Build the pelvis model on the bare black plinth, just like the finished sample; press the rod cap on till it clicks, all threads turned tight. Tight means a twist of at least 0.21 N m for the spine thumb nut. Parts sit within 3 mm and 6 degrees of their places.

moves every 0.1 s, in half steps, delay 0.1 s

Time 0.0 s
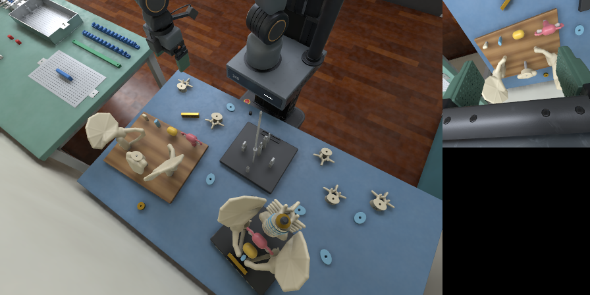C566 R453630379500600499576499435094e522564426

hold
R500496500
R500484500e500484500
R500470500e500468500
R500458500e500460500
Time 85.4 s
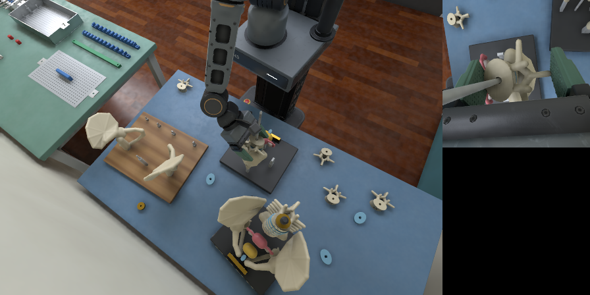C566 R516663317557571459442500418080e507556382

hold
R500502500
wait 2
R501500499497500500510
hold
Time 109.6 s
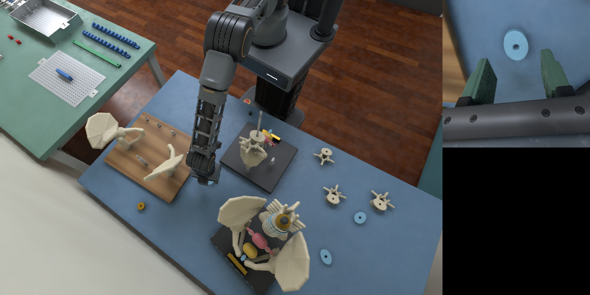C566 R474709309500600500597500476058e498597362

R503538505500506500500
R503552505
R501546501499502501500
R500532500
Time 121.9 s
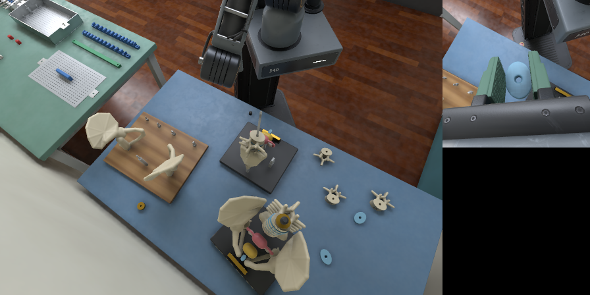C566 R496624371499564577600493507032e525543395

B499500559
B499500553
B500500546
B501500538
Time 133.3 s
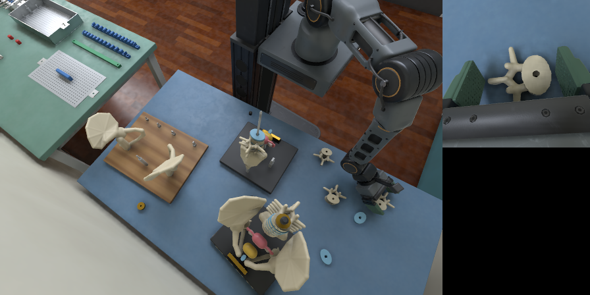C566 R631715285561551439429500430093e594607334

hold
R500500500500500500460
R500500500500500500460
R500500500500500500460
R500500500500500500460
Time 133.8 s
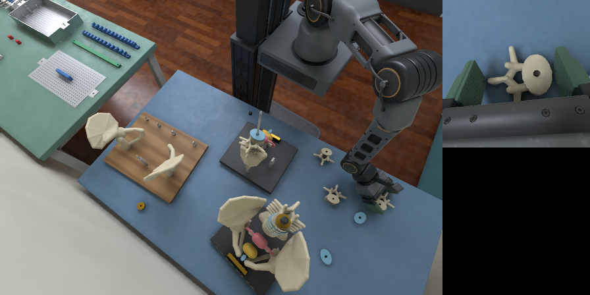C566 R631715285561550439429500430084e594607334

R500500500500500500460
R500500500500500500490
R500496500500500500490
R500478500500500500490
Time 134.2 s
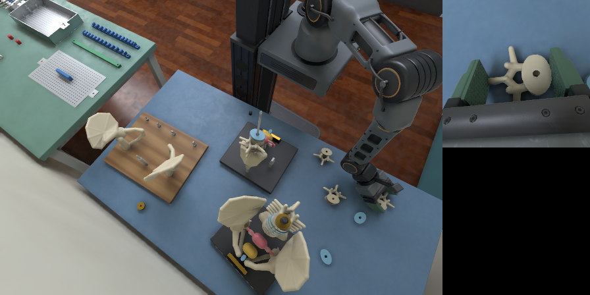C566 R631715285561550439429500430077e594607334

R499454499499498501500
R490428505493482505500
R479412511488464505500
R464414519483446507500
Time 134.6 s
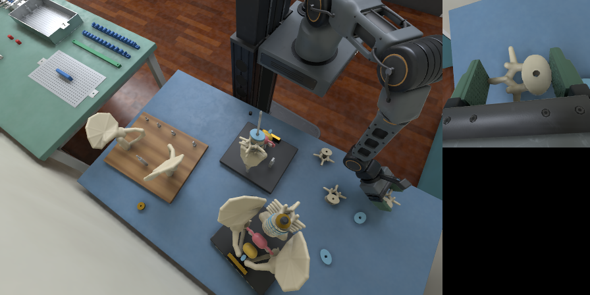C566 R630703286565550442436496424077e593598335

R454424528478432507500
R447430536475426507500
R439430542476424509500
R430428542478422510500
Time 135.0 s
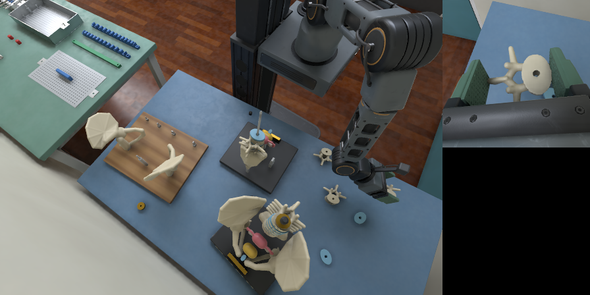C566 R620686292584546472480479404077e577585336

R423426541479420511500
R418428542481420515500
R415428542481422518500
R415430539484422521500
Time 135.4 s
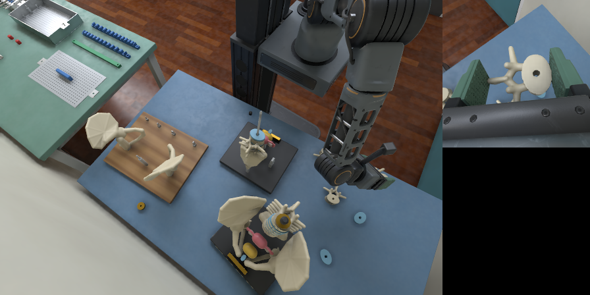C566 R601668302581555519544464418077e564572342

R413432538489424522500
R412432536490426523500
R410432532492426525500
R408430528494426524500
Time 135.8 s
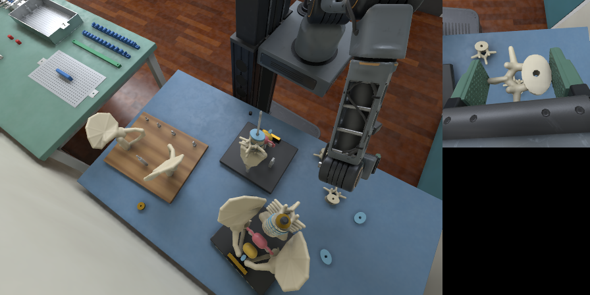C566 R584655309556568548581467452077e563565347

R408430525497428524500
R408428523500428524500
R406426518503428527500
R407424514507430528500
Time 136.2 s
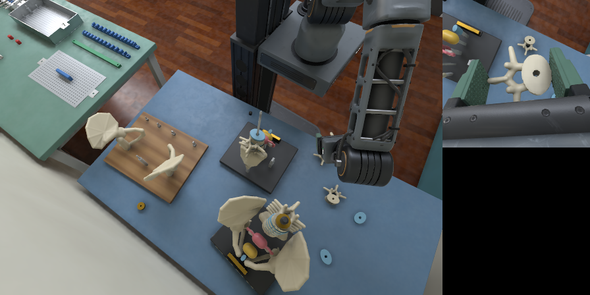C566 R564640315512575565598482503077e565558353

R407422511510430528500
R406422507513432528500
R404422506514432529500
R403428504519436527500
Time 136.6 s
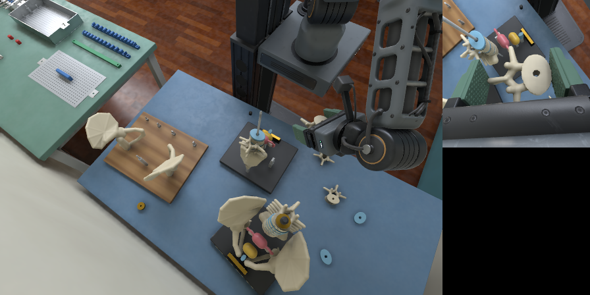C566 R544623317463568563586499551077e567551360

R407440506521444524500
R424458507521456519500
R445476508518470513500
R470488503510484506500
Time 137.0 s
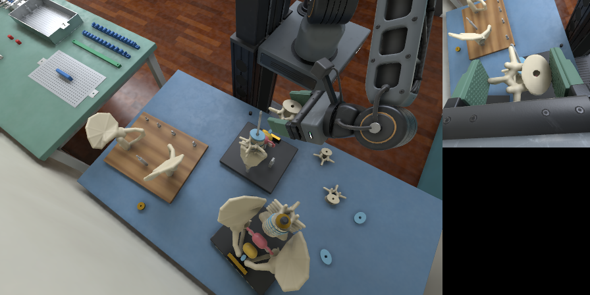C566 R526612318432552552561501579077e567546367

hold
hold
hold
R478502504
R455504508
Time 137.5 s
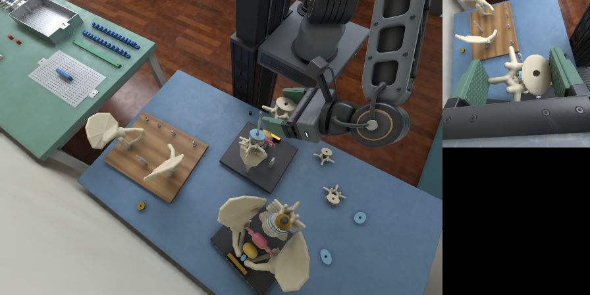C566 R523611319429550550558500582077e566546368

R448504510
R455504508
R468506506
R480510504
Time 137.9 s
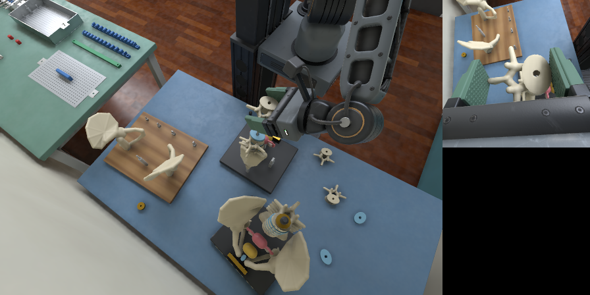C566 R513612320429550550558500582077e563546368

R490514502
R497518500
R499530499
R499546499
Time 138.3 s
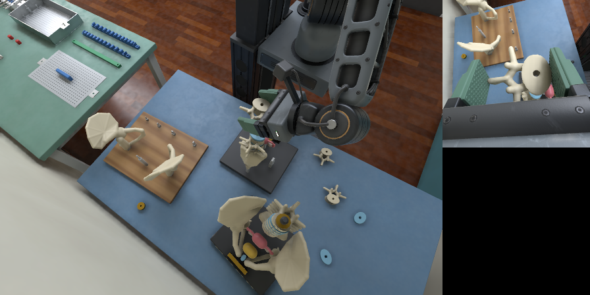C566 R510615321429550550558500582077e561547367

R499566499499498501500
R500580497
R500586497500500500500
R500584497
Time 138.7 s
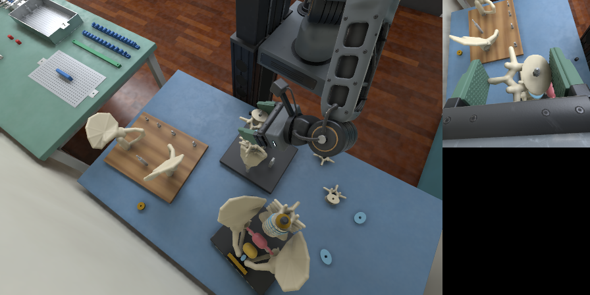C566 R510631321429549550557500582077e560553359

R500568497
R500550497
R499530499
R497518497
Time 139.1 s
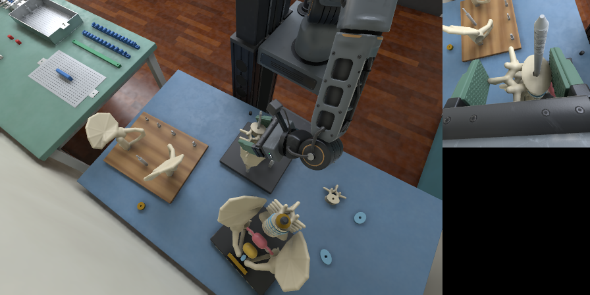C566 R511645321429549550558500582077e558559353

hold
R500502497
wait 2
R500502497497500500510
R498500496
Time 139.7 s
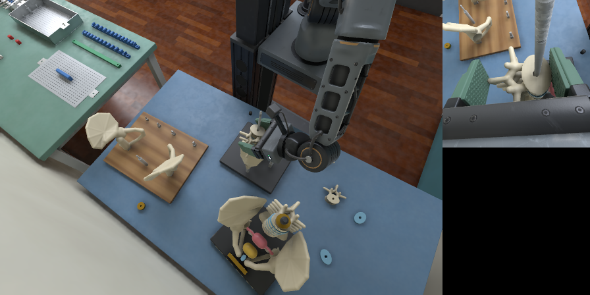C566 R511646321429549550557499582077e558559353

hold
hold
hold
hold
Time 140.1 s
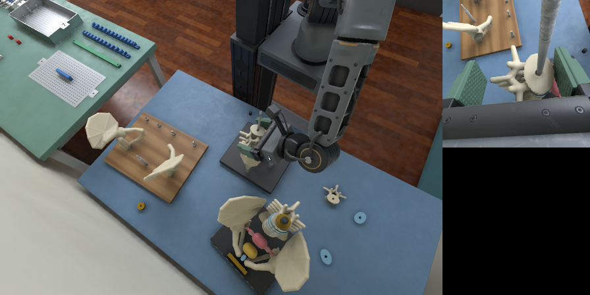C566 R510646321429550550557500582087e558559353

R510494495
R523484486501500501500
R540476476500502500500
R551470470499504499500
